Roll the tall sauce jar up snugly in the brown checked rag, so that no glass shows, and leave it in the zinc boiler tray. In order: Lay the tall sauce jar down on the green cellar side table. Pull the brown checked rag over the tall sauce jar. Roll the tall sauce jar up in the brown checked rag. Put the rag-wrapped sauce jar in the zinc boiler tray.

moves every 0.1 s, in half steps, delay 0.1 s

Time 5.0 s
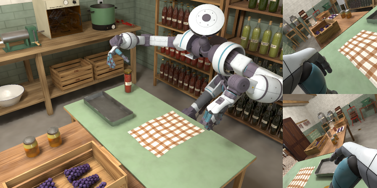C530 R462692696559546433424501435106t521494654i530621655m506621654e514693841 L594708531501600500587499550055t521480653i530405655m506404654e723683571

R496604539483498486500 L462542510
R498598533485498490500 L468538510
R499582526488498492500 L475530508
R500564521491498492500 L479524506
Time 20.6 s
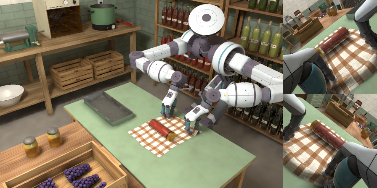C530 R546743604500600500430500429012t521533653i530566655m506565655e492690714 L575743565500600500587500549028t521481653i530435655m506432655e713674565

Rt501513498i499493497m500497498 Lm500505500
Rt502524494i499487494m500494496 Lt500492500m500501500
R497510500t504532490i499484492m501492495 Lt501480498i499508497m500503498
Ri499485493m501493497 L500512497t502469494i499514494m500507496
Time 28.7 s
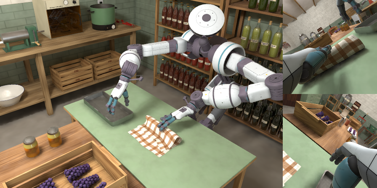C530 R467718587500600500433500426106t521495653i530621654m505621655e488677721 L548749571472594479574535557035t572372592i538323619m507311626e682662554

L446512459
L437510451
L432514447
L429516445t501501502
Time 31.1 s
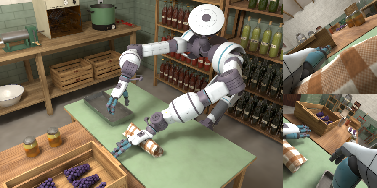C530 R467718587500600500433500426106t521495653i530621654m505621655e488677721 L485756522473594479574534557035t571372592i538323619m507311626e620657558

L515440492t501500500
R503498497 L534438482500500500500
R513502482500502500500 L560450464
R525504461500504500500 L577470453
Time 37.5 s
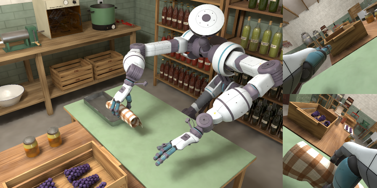C530 R470718578499600500424500435057t522518653i530595655m506595655e493671711 L539734490472594479574535557035t573372592i538323619m507311626e670643556

R429494584m500487497e474502577
R429494584e476500574
R427494582500502500500e480502573
R427496582e483504572
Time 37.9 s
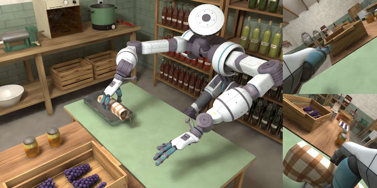C530 R454718595500600500424500435057t522518653i530595655m505595655e486672727 L539734490472594479574535557035t573372592i538323619m507311626e670643556

R431498581e486504569
R438508576e488508561
R447516565e491510553
R464522548e495512540
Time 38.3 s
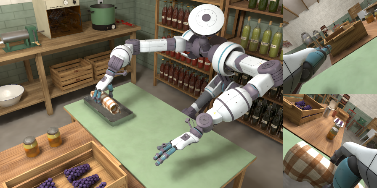C530 R439719612500600500423500436057t522518653i530595655m505595655e483674742 L539734490472594479574535557035t573372592i538323619m507311626e670643556

R477522533e498514530
R491512516e498506512
Re499498502
hold
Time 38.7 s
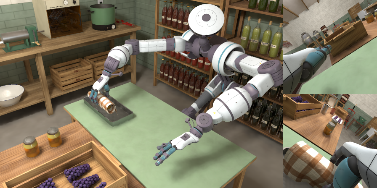C530 R434724619500600500423500436057t521518653i530595655m505595655e482676748 L539734490472594479574535557035t573372592i538323619m507311626e670643556

hold
R500494500
hold
hold
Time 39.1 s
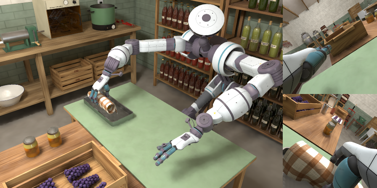C530 R434724619500600500423500436057t522518653i530595655m505595655e482676748 L539734490472594479574535557035t573372592i538323619m507311626e670643556

hold
hold
R502496501
R503508503
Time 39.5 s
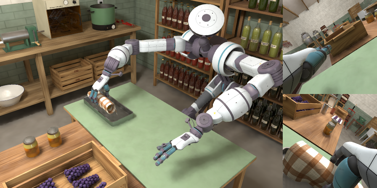C530 R434724619500600500423500436057t522518653i530595655m505595655e482676748 L539734490473594479574535557035t573372592i538323619m507311626e670643556

R506522505
R509536508
R512540510
R517540514e500518521
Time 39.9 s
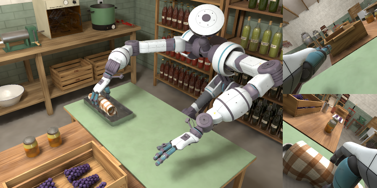C530 R435730621500600501423500436057t522518653i530595655m505595655e482679749 L539734490472594479574535557035t573372592i538323619m507311626e670643556

R521534518e499512523
R526526519e499510526
R527518521e499510526
R524508518e500506524
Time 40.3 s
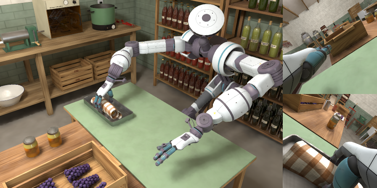C530 R439738624500600500423500436057t522518653i530595655m505595655e482682754 L539734490472594479574535557035t573372592i538323619m507311626e670643556

R520506517e500502521
R517502511e500500513
R511502509e499500507
Re500502506
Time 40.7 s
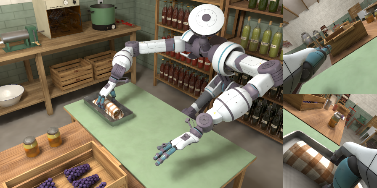C530 R443740627500600500423500436057t522518653i530595655m505595655e482684758 L539734490472594479574535557035t573372592i538323619m507311626e670643556

hold
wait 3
R500496500
R500498500
hold
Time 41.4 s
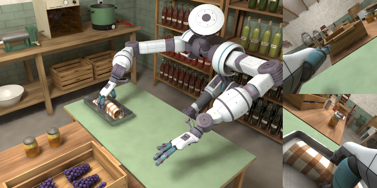C530 R443740627500600500423500436057t522518653i530595655m505595655e482684759 L539734490472594479574535557035t573372592i538323619m507311626e670643556

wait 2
R502498501
Rt501523497i500486498m501493498
R500496500t500505500i500501500m501504499
R500494500t500492500i500511500m500512499
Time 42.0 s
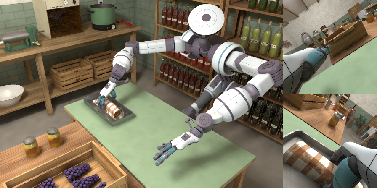C530 R443740628500600500423500436057t522518653i530596655m506595655e482684759 L539734490472594479574535557035t573372592i538323619m507311626e670643556

R500492500t500490500i500512500m500512500
R502488501t500489500i500510500m500509500
R502474501t500495500i500503500m500503500
R500450500t500499500e497470500
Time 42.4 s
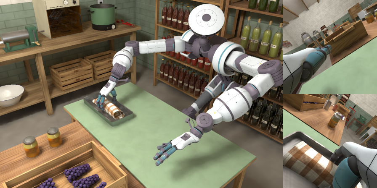C530 R444738628500600500423500436079t521509654i530608655m506608655e482684759 L539734490472594479574535557035t573372592i538323619m507311626e670643556

R502428501m500499500e497460500
R506414502e499458502
R522414514e500460513
R536420526e499466526
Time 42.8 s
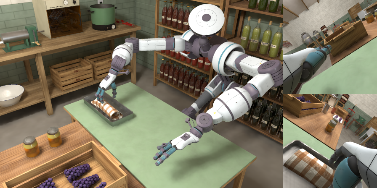C530 R444723628500600500423500436079t521508653i530608655m506607655e482677759 L539734490472594479574535557035t573372592i538323619m507311626e670643556

R547434537e500470537
R551448538e502474541
R545458533
R536470526
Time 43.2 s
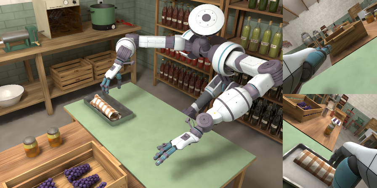C530 R454709635499600500423499436079t521508653i530608655m506607655e482670766 L539734490472594479574535557035t573372592i538323619m507311626e670643556

R521484515
hold
hold
hold
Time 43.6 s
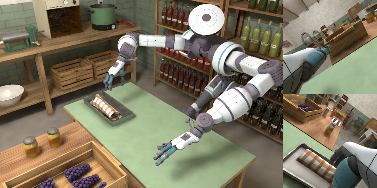C530 R457706638499600500423500436079t521508653i530608655m506607655e482669770 L539734490472594479574535557035t573372592i538323619m507311626e670643556

hold
hold
hold
hold
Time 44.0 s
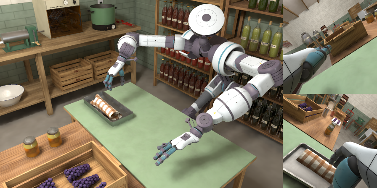C530 R457706638500600500423500436079t521508653i530608655m506607655e482668770 L539734490472594479574535557035t573372592i538323619m507311626e670643556

hold
hold
hold
hold
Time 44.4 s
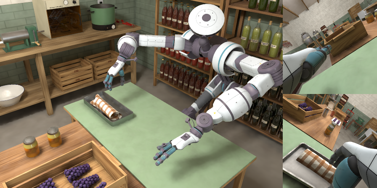C530 R457706638500600500423500436079t521508653i530608655m506607655e482668770 L539734490472594479574535557035t573372592i538323619m507311626e670643556

done
